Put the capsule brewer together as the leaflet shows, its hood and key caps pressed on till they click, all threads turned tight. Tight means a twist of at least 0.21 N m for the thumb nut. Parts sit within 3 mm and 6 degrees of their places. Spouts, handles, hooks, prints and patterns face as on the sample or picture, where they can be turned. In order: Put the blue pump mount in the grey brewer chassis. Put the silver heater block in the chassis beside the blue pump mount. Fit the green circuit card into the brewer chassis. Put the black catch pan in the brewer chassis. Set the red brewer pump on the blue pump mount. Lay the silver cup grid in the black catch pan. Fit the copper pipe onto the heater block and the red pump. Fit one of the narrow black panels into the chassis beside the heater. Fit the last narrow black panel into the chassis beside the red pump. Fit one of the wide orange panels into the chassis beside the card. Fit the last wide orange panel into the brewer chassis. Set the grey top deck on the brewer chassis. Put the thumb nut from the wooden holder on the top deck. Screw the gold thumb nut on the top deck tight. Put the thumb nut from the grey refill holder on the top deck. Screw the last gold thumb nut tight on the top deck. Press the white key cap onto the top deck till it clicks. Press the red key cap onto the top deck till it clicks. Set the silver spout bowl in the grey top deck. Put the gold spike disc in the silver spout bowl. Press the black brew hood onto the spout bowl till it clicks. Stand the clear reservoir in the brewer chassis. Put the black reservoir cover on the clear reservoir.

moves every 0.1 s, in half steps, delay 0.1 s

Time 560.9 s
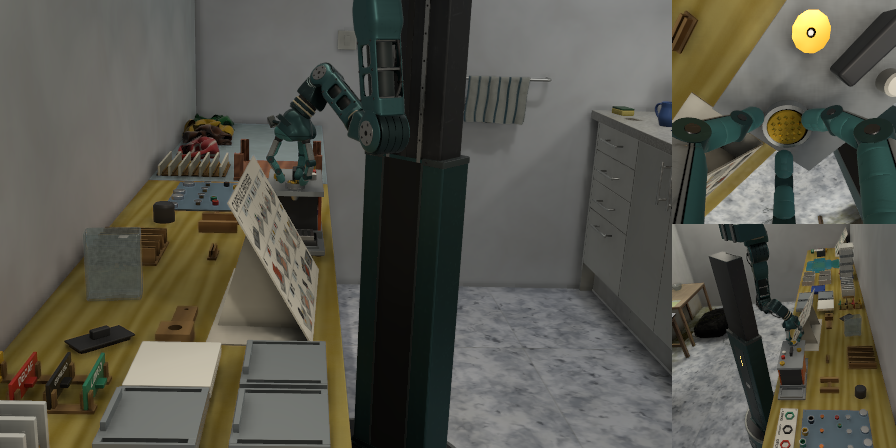C516 R481605736499600501598501522044t500470653i524514651m472516653e530568685

hold
Ri499499501
Ri496498500
hold
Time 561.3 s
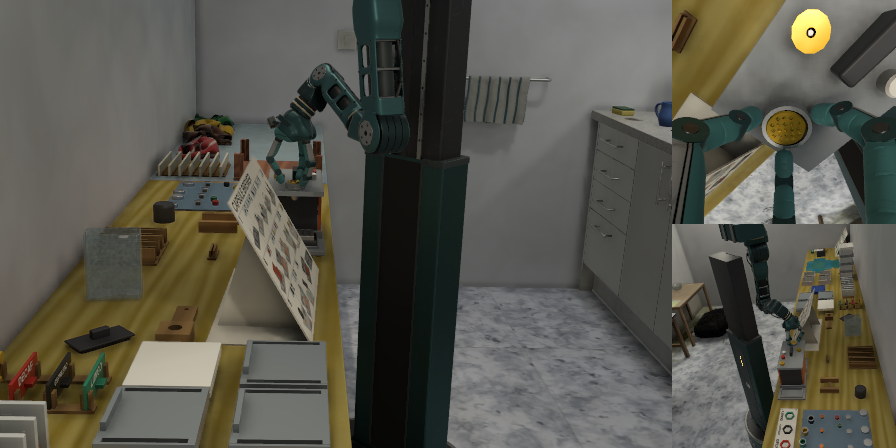C516 R481605736499600501598501522048t500469653i530518653m473516652e530568685

hold
R498480501
R495462504
R481452514500502500500
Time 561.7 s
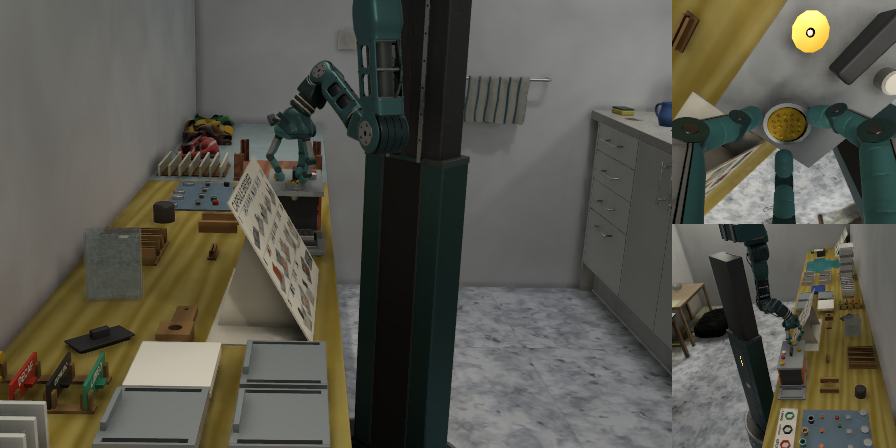C516 R481602736499600501598501522046t500469653i528516653m473515652e530568685

R464450524500504500500
R445452537500508500500
R429454548500512500500
R420458553498512501500
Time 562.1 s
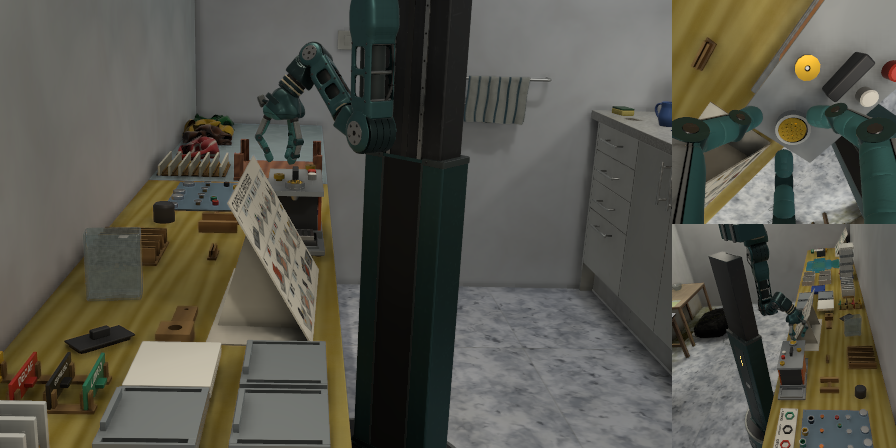C516 R472592742499600501598501517046t500469653i528516653m473515652e524570697

R416462554498512501500
R416466554500514500500
R416466554500514500500
R416466554500514500500
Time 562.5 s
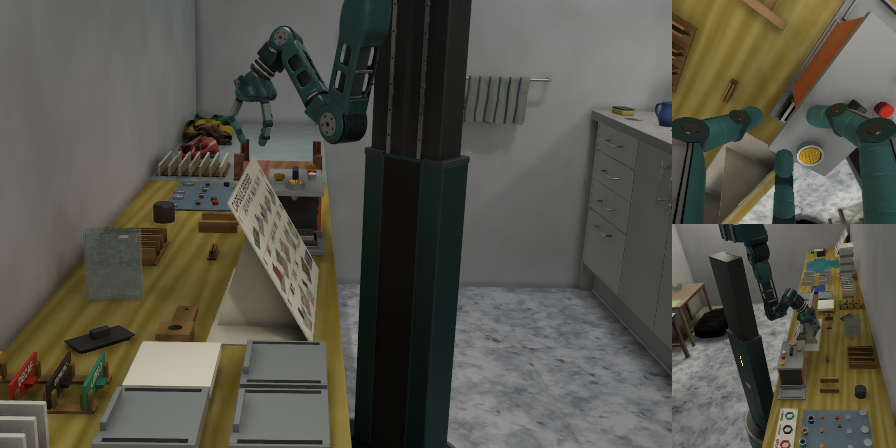C516 R454584754499600500600501507046t500469653i528516653m473515652e509568715

R415466555500514500500t500497500i501501500m498501500
R415468555500514500500t500492500i506504500m493504500
R416468554500514500500t500487500i511506500m488507500
R416468554500514500500t500489500i510506500
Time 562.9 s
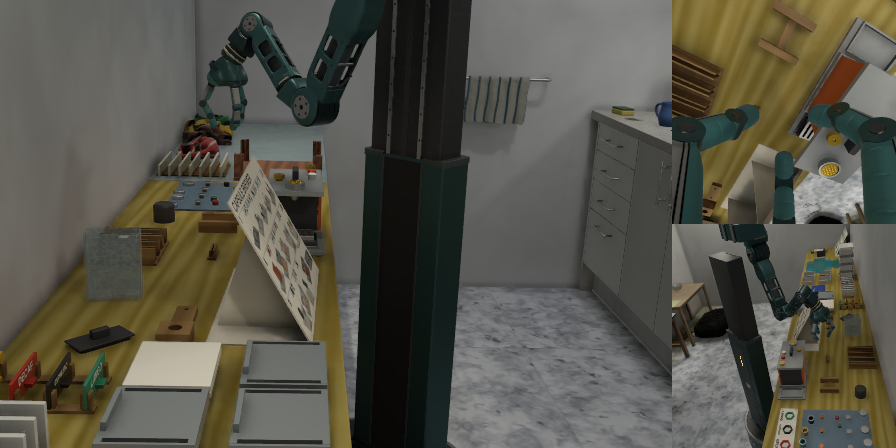C516 R435577766500600499600500497055t500464653i531518653m469518653e493561728

R416466554501516502500
R416466554503516501500
R416468552502514499500
R416470552500514500500
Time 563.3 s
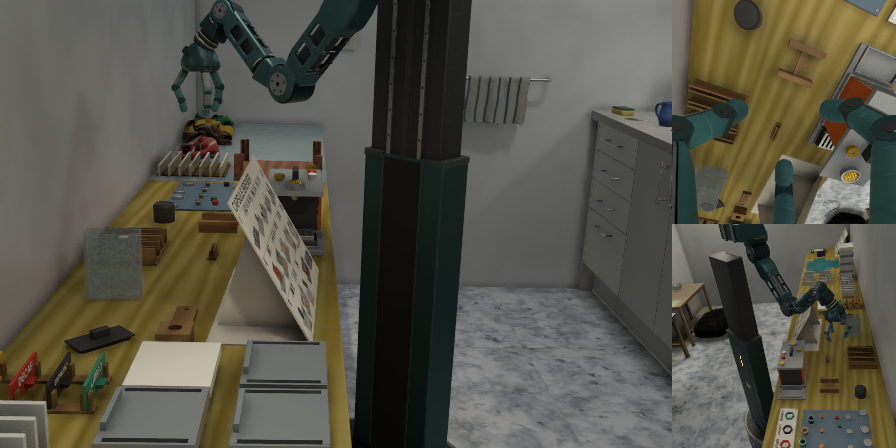C516 R417570777501600499599499486073t500455653i539522653m461522652e478549738

R415470555501516502500
R416474554503516501500
R422482550503514501500
R435498540503512503500
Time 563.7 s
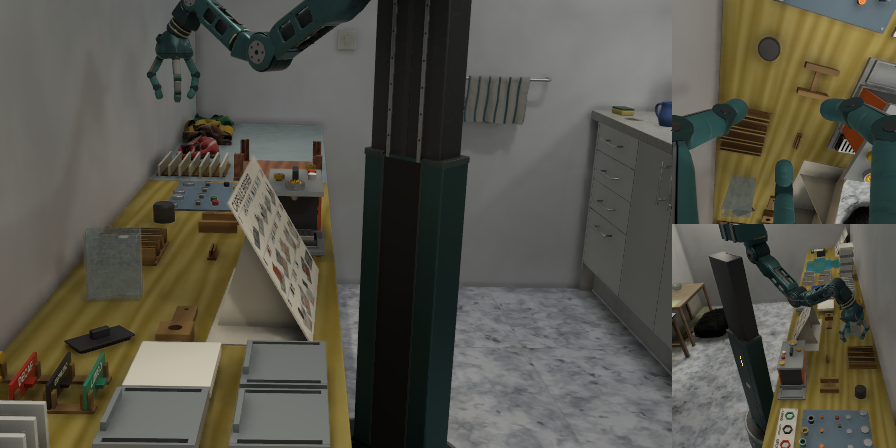C516 R399564789502600499597498474073t500455653i539522653m461522652e465532746

R455512529503510503500
R476522516
R490524507
R499518503
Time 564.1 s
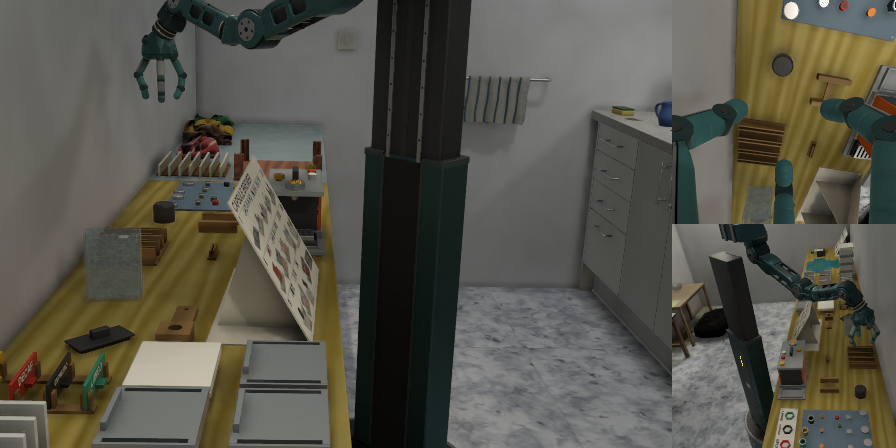C516 R390567794501600499595499469073t500455653i539522653m461522652e458520749

hold
hold
hold
R500502500
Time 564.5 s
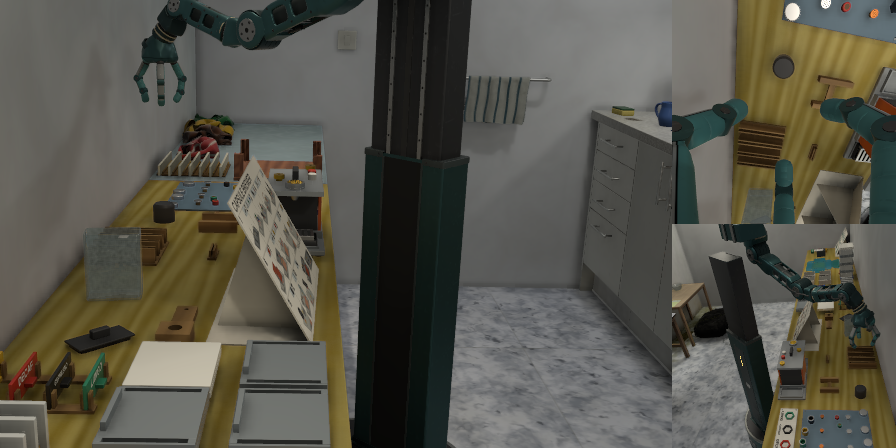C516 R390568794500600500595500469073t500455653i539522653m461522652e459520749

R500510500e501512497
R500518500e501522497
R502528499e501530497
R500534500e501536497
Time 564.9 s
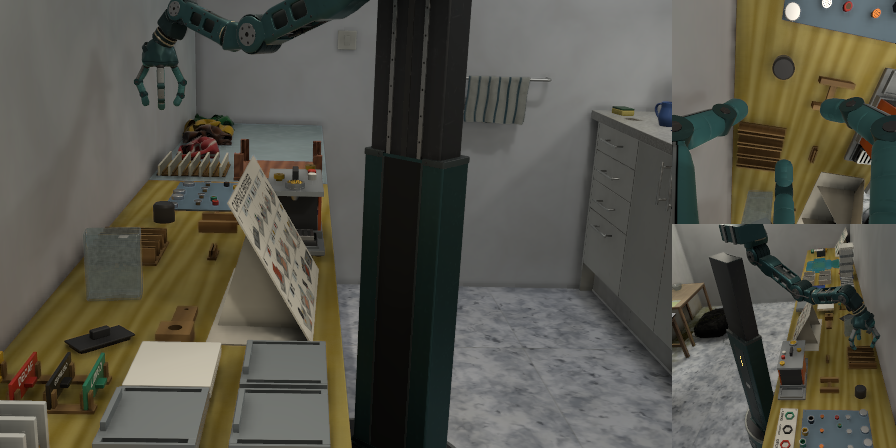C516 R390571794500600500595500469073t500455653i539522653m461522652e459523749

R500544500e499544498
R500552500e501548497
R500554500e501548497
R499552498e501548497
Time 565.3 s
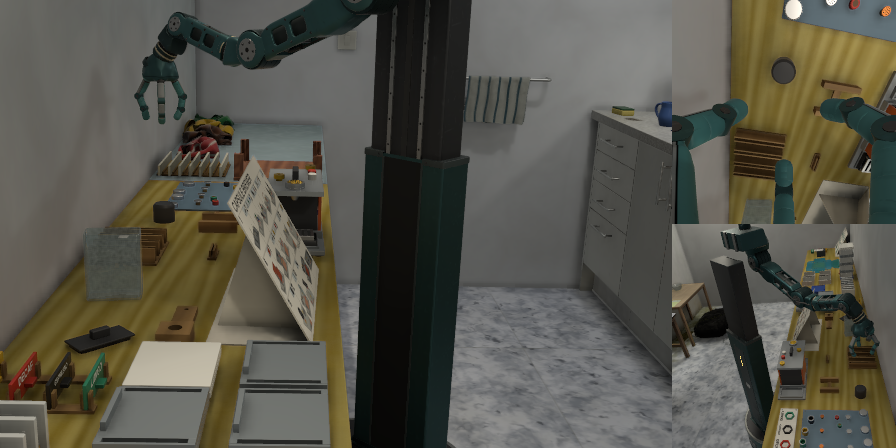C516 R390581794500600500595500469073t500455653i539522653m461522652e459532749

R500548500e501548497
R500544500e499546498
R502544499e500546500
R500542500e499546498
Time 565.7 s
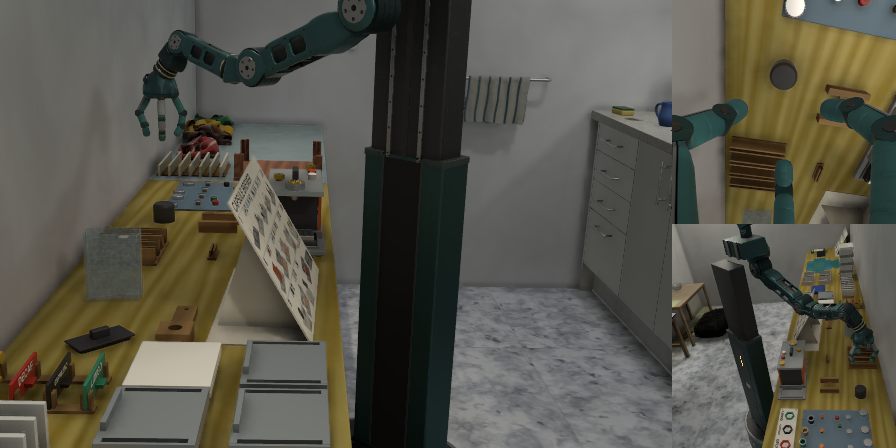C516 R390592794500600500595500469073t500455653i539522653m461522652e459542749

R500544500e499546498
R500544500e499546498
R500544500e499546498
R500548500e501548497
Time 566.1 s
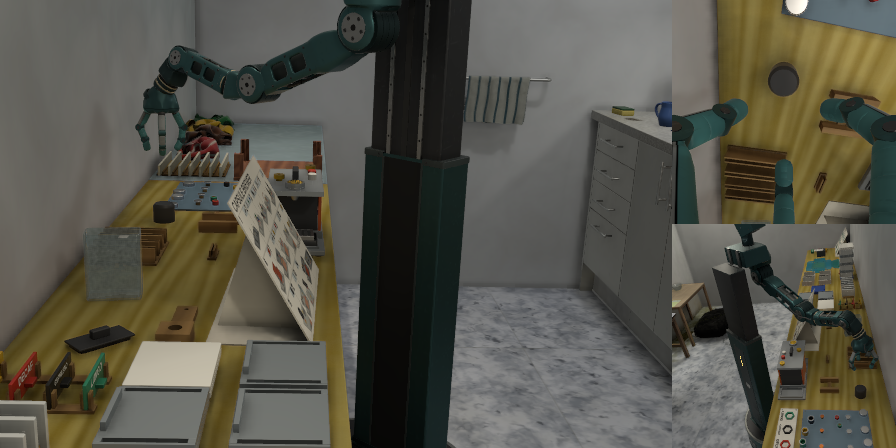C516 R390602794500600500595500469073t500455653i539522653m461522652e459552749

R500546500e501548497
R502544499e501548497
R500544500e499546498
R500546500e499546498
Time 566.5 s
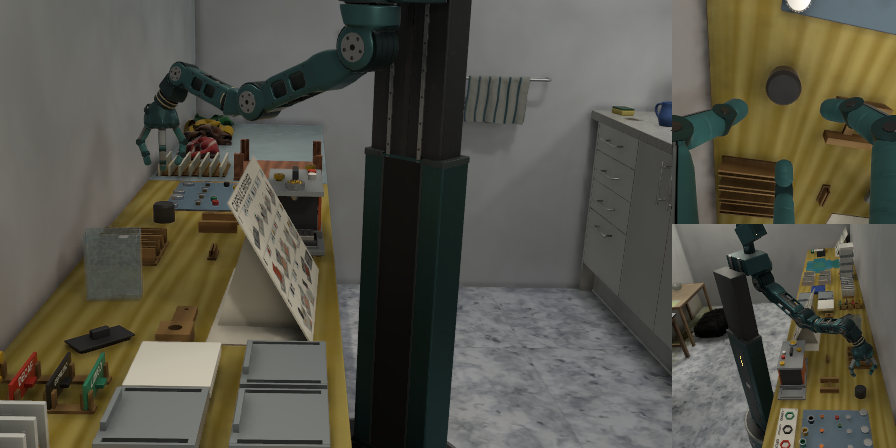C516 R390612794500600500595500469073t500455653i539522653m461522652e459562749

R500544500e499546498
R500546500e501548497
R500546500e501546497
R500546500e499546498
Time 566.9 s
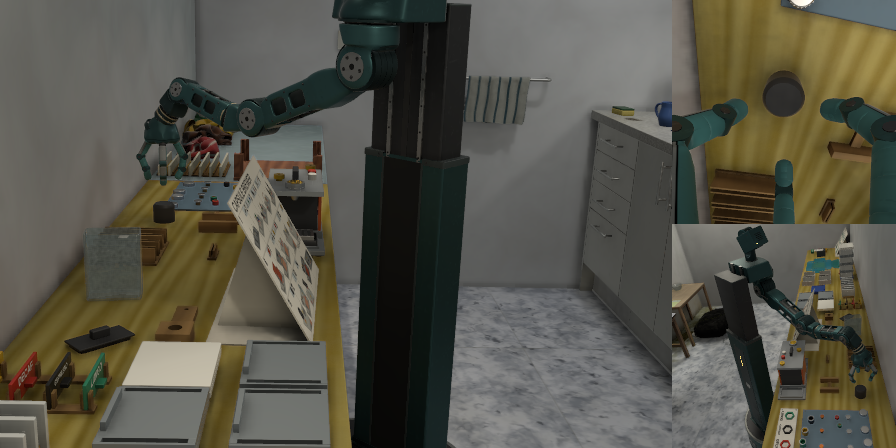C516 R390622794500600500595500469073t500455653i539522653m461522652e459572749

R500540500e500546500
R500530500e500542500
R500520500e502528499
R500510500e501512497
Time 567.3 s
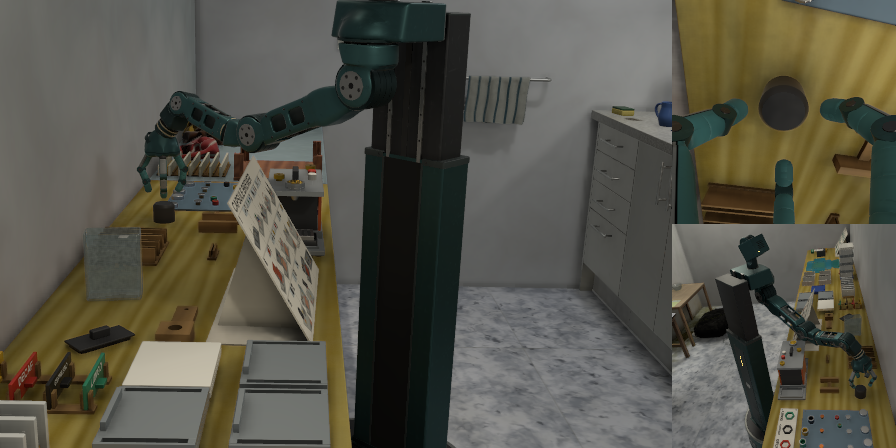C516 R390630794500600500595500469073t500455653i539522653m461522652e459581749

hold
hold
R500518500500502500500
R501532502
R501540502
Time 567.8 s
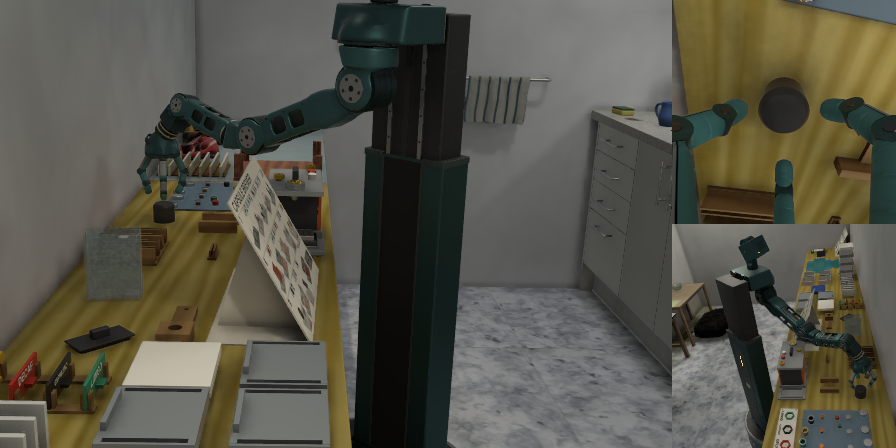C516 R390631794500600500595500468073t500455653i539522653m461522652e459583749

R501538502
R500538500
R500534500
R500522500
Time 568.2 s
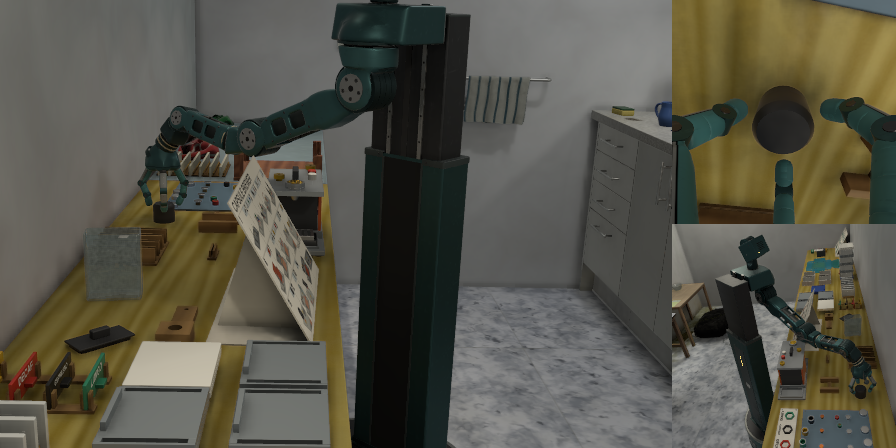C516 R390640795500600500595500468073t500455653i539522653m461522652e459584749

hold
hold
Rt500503500i497499500m502499500
Rt500506500i496497500m504497500
hold
